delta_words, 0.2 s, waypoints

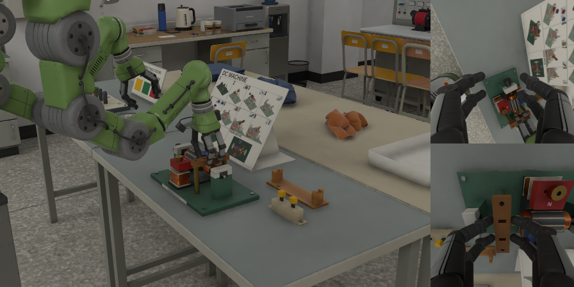R -27 565 1447, 12 99 7, -54 1 84, 27, tips 19 -22 146, 18 22 146, -18 22 146, -18 -21 146. L -239 431 1643, 32 91 26, 90 -38 21, 60, tips 19 38 147, 18 -38 146, -18 -38 146, -18 38 146. Base. Camera 1488, -1 34 94, 100 2 0

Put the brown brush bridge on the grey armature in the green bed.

R right 0 open 9t500495500i500505500m500505500r500494500 L right 0 tipaway 0 open 1t500500500i500500500m500500500r500500500 B500500500
